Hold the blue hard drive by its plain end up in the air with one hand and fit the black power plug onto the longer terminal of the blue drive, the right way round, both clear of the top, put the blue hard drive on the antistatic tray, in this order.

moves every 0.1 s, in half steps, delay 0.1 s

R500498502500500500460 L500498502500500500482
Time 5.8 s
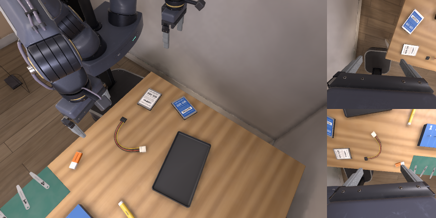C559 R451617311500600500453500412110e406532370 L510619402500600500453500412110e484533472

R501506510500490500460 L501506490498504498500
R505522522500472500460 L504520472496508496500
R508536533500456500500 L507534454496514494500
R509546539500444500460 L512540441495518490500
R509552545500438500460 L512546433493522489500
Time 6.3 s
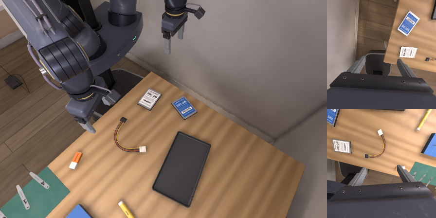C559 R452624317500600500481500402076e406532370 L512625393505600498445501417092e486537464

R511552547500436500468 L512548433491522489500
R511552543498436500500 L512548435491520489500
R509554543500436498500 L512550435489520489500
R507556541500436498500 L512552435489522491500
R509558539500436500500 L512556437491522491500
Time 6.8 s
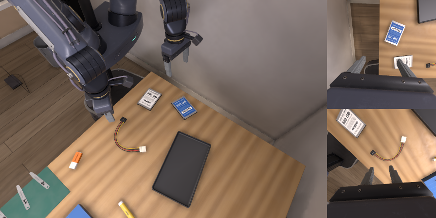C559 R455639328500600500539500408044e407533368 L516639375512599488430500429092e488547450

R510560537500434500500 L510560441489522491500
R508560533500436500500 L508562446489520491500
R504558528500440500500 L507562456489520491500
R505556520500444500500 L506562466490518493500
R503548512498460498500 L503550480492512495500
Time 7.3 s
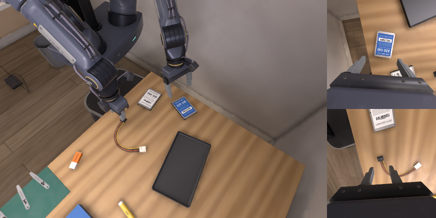C559 R457656335500600500583501444044e412538361 L518656361515596477418500443092e491559440

R501546510500478498500 L501542492
R500530506500492500500 L500524498
L500510502
R500500502
hold
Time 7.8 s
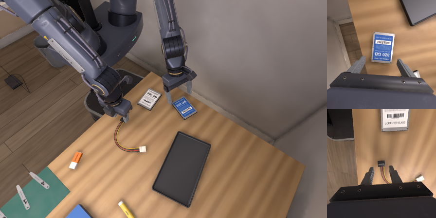C559 R457662336500600500588500453044e415541358 L518662360516596475416500445092e492563438

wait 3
R498496504 L500496504
hold
hold
L498498502
hold
R500500502500500500495 L498500502500500500495
R500510502 L500512500
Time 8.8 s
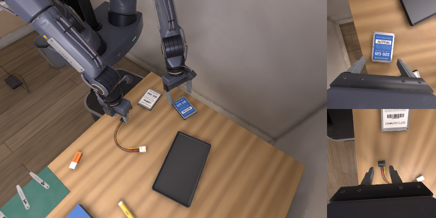C559 R457662336500600500588500452044e415541358 L518662360516596475416500445092e492563438

R500520500500502500493 L500522498500502500493
R500526500 L500526498
R500524500 L500522500
R498518502 L500518502
R498510502 L500512502
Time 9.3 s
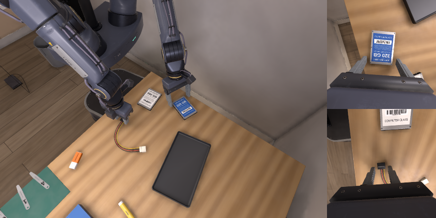C559 R457668336500600501588500452037e419544355 L518668359516596476416500446085e493566436

R500504502 L500506502
R500500502
hold
hold
R500498502498500500476 L498498502500500500469
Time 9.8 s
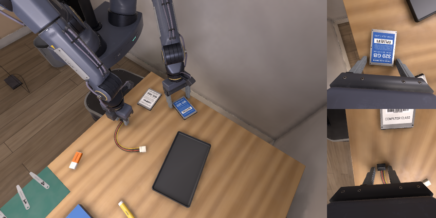C559 R457669336500600501588500452037e419544354 L518669359516596475416500446085e493567436

hold
hold
L500498502
hold
hold
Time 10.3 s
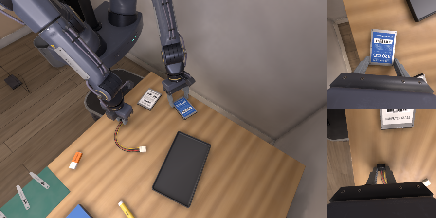C559 R457669336500600500588500452023e419544355 L518669359516596476416500446069e493567436

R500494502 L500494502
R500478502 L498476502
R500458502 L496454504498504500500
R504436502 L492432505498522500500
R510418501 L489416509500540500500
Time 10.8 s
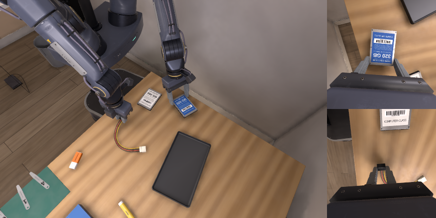C559 R458661336500600500588500452023e415540358 L517661359514596474413500451069e493562439

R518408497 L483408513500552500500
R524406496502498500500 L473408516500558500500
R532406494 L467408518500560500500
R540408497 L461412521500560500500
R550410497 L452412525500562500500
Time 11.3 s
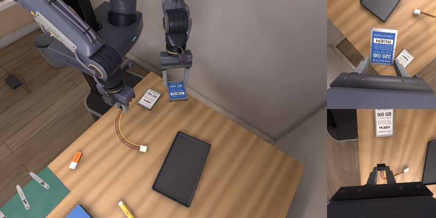C559 R465637334500600500588500453023e409534367 L510637363500596471400500501069e499553453

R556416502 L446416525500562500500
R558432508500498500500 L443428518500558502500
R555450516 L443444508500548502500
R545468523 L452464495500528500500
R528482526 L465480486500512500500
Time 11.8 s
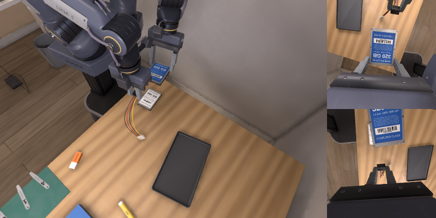C559 R479621337500600501588500453023e413534367 L497621366487596474411500545069e499549458

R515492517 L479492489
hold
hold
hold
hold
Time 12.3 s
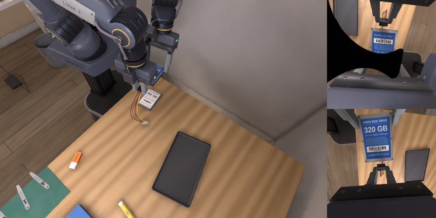C559 R481620339500600501588500453023e414534367 L494620364486596474412499547069e498549457

hold
hold
hold
hold
hold
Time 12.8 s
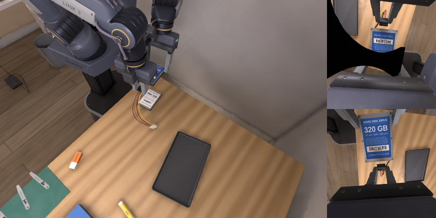C559 R481620339500600501588500453023e414534367 L494620364486596474412499547069e498549457

hold
hold
hold
hold
hold
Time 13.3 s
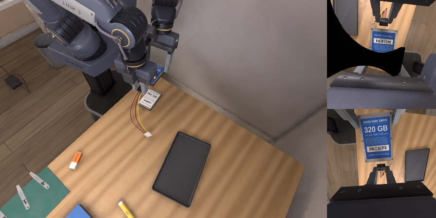C559 R481620338500600501588500453023e414534367 L494620364486596474412499547069e498549457

hold
hold
hold
hold
hold
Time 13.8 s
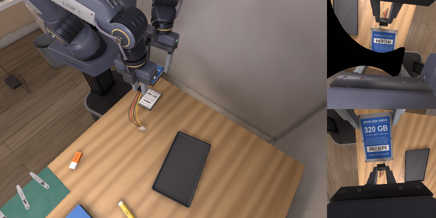C559 R481620338500600501588500453023e414534367 L494620364486596474412499547069e498549457

hold
hold
hold
hold
hold
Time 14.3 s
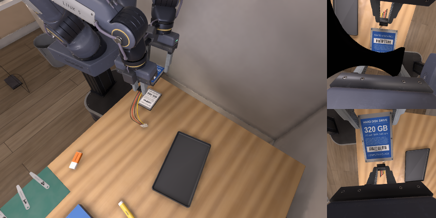C559 R481620338500600501588500453023e414534367 L494620364486596474412499547069e498549457

hold
hold
hold
hold
hold
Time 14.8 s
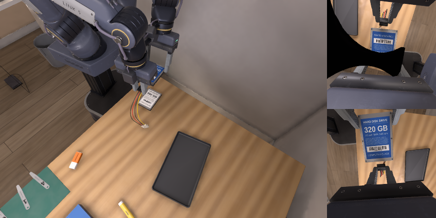C559 R481620338500600501588500453023e414534367 L494620364486596474412499547069e498549457

hold
hold
hold
hold
hold
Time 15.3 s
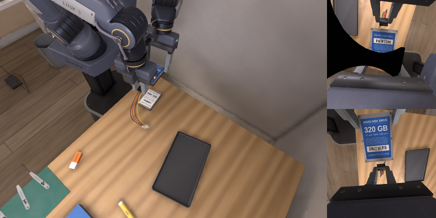C559 R481620338500600501588500453023e414534367 L494620364486596474412499547069e498549457

hold
R498498504488500505500 L500496502506500494500
R498498504479500511500 L500496502515500491500
R500496504479500511500 L498498502515500491500
R500498504488500507500 L500498504510500495500
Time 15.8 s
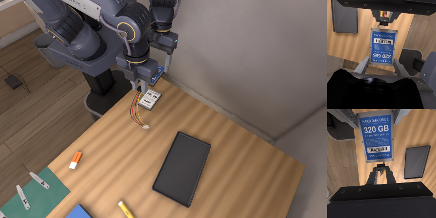C559 R481620339495599490588500453023e415533369 L494620364491598482412500547069e495550452

R500498504494500504500 L500498504
hold
L500498502
hold
hold
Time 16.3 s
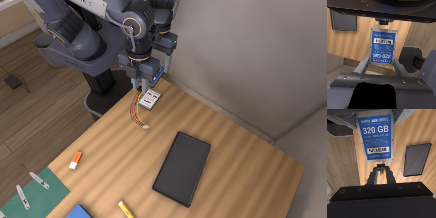C559 R481620339493599487588500453023e416533369 L494620364491598484412500547069e494551451

R501496508
R503496514
R505498514
R505498512
R505498512
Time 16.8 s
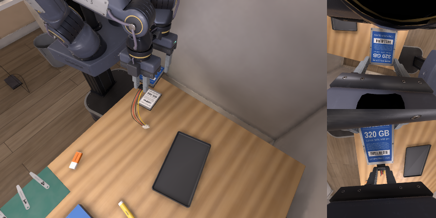C559 R482620341493599487588500453023e416533370 L494620364491598484412500547069e494551451

R505498514
R507500518504498498500
R510500525506498498500
R512500529508498497500
R516500533508498495500
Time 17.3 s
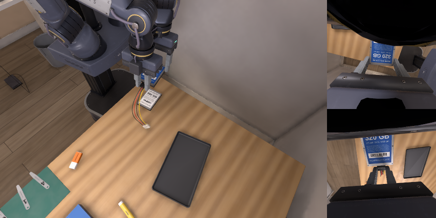C559 R484621343493599488588500453023e417533370 L495620366492599486412499547069e495550452

R516500537510498495500
R517500539510498495500
R514498533
hold
hold
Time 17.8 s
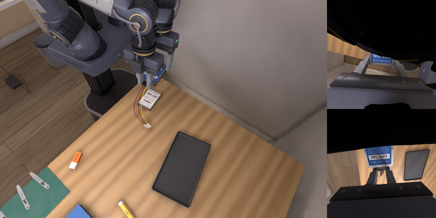C559 R485621345495599490588500453023e417533370 L496620367493599488412499547069e495550452

hold
hold
hold
R505496518506498498500
R499494508502498500500
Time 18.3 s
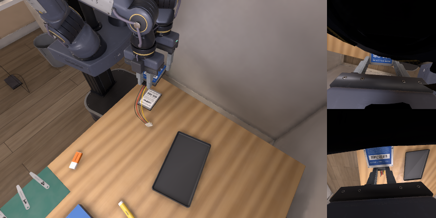C559 R485621345494599489588500453023e417533370 L496620367492599488412499547069e494550452

R496492500500498502500
R492492493498498502500
R493494491498498502500
R492496493498498502500
R494496496
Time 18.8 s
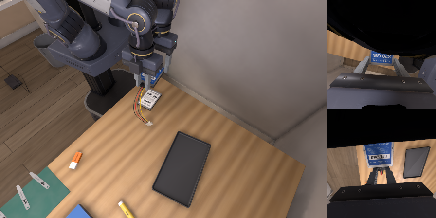C559 R483620343493599487589500454023e417533370 L494620364491598484412499547069e494551451

hold
L502498504500500498500
R498498500
R498498500498500502540
R498498500498500502540
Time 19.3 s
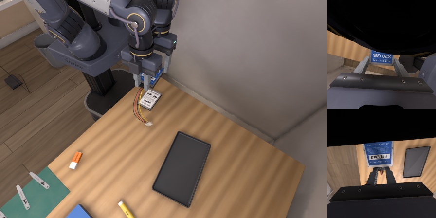C559 R483620342493599487589500454023e417533370 L494620364491598484412500547069e494551451

R498498500500500500540
R498498500500500500540
R498498500498500500540
R500498502498500500540
R500498504500500500540
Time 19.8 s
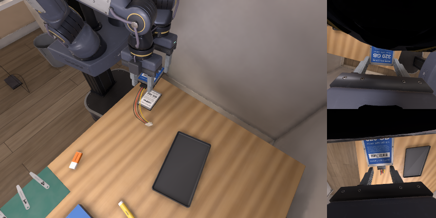C559 R483620342493599486589500454062e417533370 L494620364492598484412500547069e494551451

R498498504500500500527
hold
R500498502
R502498502502500500500
R503498508514500493500
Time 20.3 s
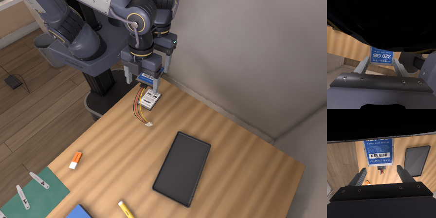C559 R483620342493599487589501454089e417533370 L494620364492598484412500547069e494550451

R503498514527500486500
R505498518533502480500
R507498518535500480500
R507498518535500480500
R507496518535500480500
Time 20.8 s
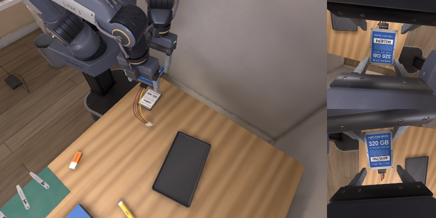C559 R485620346508598516589500454089e413534367 L494620364492598484412500547069e494550451

R507496518535500480500
R505494516533500482500
R505494514529500484500
R503496512523500487500
R501498508512500493500
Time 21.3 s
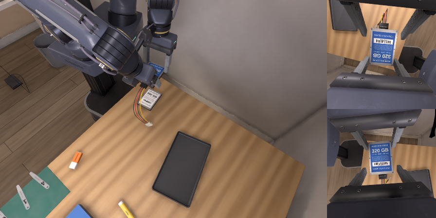C559 R486619349522588542589500454089e411537362 L494620364492598484412500547069e494550451

hold
hold
R498498504500500500466
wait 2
R500498502
hold
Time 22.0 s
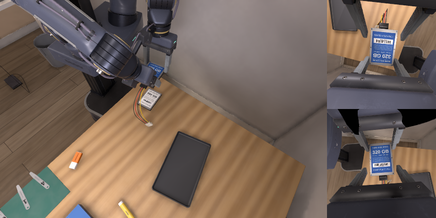C559 R486619349523587544589500454071e410537362 L494620364492598484412500547069e494550451

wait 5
R498498504
hold
hold
hold
L500498502500500500515
R498498504500500500500
hold
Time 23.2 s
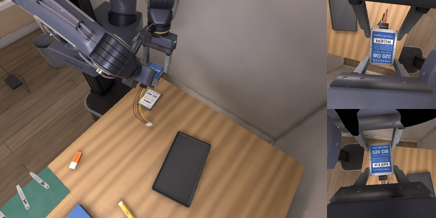C559 R486619349523587544588500453069e410537362 L494620364492598484412500547069e494551451

hold
hold
hold
L501486508500500500508
L507464516
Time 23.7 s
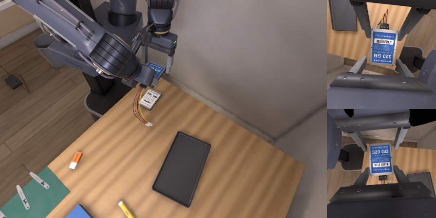C559 R486619350523587544589500454069e410537362 L494620364492598485412500547091e494550451

R506498494500510500500 L509458521
R517498479500526500500 L505474518
R531498460500542500500 L501490516
R538498446500554500500 L499496516
R542498443500562498500 L501494518
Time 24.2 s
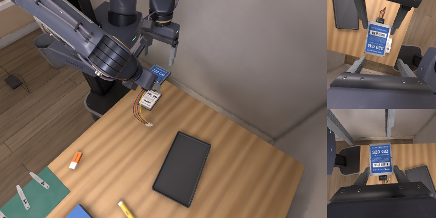C559 R491619343532587538576500435069e411538361 L496613368492598484412500547092e494547456

R542498441500564498500 L501494520
R542496439498564500500 L501494520
R542498437498564500500 L503494518
R540498438500564500500 L503494518
R538498438500564500500 L501494518
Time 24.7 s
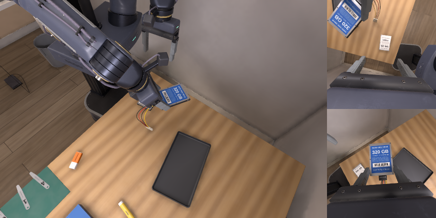C559 R502619327548587514528500404069e416538361 L496612373492598484412500547092e495545460

R538500436498564498500 L501494520
R536502438498564498500 L501494520
R534502438498564500500 L501494518
R534506440498562500500 L503494518
R534510440498562500500 L503494520
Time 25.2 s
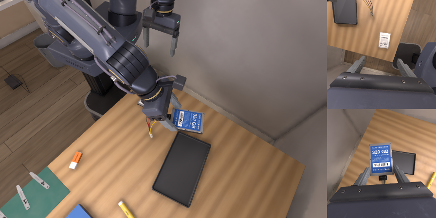C559 R512621309547587485469500405069e429540363 L497611377492598484412500547092e495542464

R532516442498564500500 L503494520
R530526446500566500500 L501494520
R523536453498562500500 L501494518
R515548461498564500500 L501494518
R508556472498564500500 L503494518
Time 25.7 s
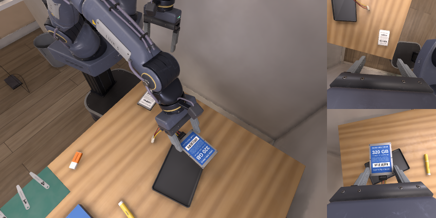C559 R520628295531587461422500437069e451549368 L497610381492598484412500547092e495540468

R503564482498564500500 L503494520
R499564490498564500500 L501494520
R494566496500564500500 L501492518
R492564497500564500500 L501494518
R492566499498562500500 L501496518
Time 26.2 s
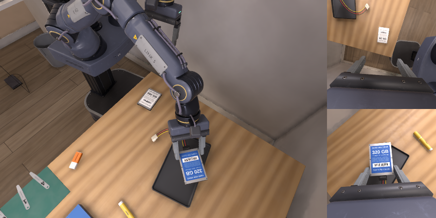C559 R520645291504587451400499491069e471567374 L498608386492598484412500547092e495539473

R492562501498556500500 L501494516
R494552504498542498500 L501494514
R496544504500526498500 L499496512
R496530502500512500500
R498512502 L498498504
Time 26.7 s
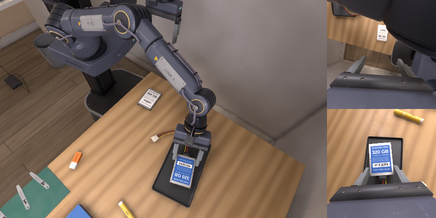C559 R519660290485587453405500530069e477583372 L499608389492598484412500547092e495538475

hold
hold
hold
hold
hold
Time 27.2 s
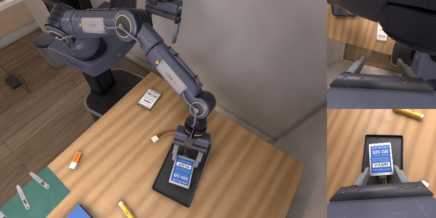C559 R519661291484587453405500531069e477583372 L499608389492598484412500547092e495538475

hold
R498496500
hold
hold
hold
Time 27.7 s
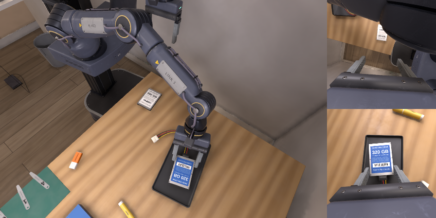C559 R519661290484587453405500531069e477583372 L499608389492598485412500547092e495538475

R498510502
R498522502
R498526502 L500498502
R500518502
R498510504
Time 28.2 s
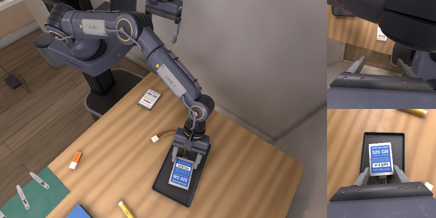C559 R519666290484587453405500531069e478586372 L499608389492598485412500547092e495538475

R498504504500500500511
hold
hold
hold
hold
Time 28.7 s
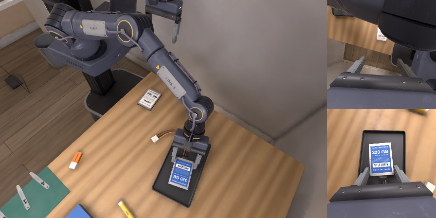C559 R519667290484587453405499531080e478587372 L499608389492598485412500547092e495538475

hold
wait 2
R498484502
R496466506
R489446513
R481436521
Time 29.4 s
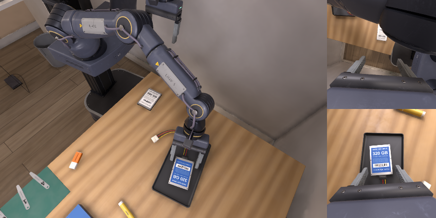C559 R518661291484587453405499531080e477581373 L499608389492598485412500547092e495538475

R472434530
R466440536
R468448532
R474460524
R485478515
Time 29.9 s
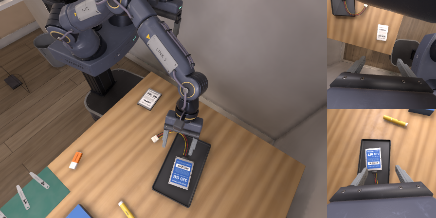C559 R510647299485587453405500530080e473564382 L499608389492598485412500547092e495538475

hold
hold
hold
hold
hold
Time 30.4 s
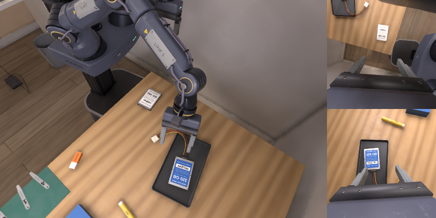C559 R510646299484587453405499531080e473563382 L499608389492598485412500547092e495538475

hold
hold
hold
hold
hold
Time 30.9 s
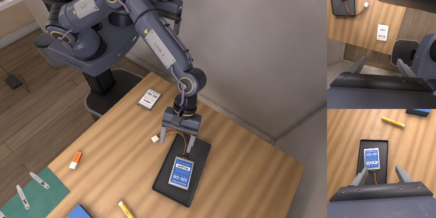C559 R510646299484587453405499531080e473564382 L499608389492598485412500547092e495538475

done
